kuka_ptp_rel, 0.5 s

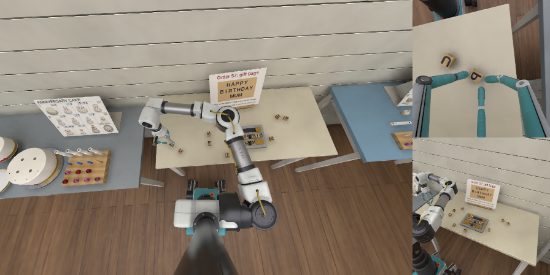R joints 103 -12 -95 71 -80 90 -152, 419 251 47, -4 -6 -100, 58 81 -7, 33, tips 0 -38 200, 13 8 200, -13 8 200. Torso joints 283. Base. Camera 114 1 922, 36 0 -93, 1 -100 0

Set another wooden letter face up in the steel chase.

PTP_REL {A1 -0.01, A2 0.14, A3 -0.01, A4 0.03, A5 -0.01, A6 0.01, A7 -0.11}
GRIP(32.8)
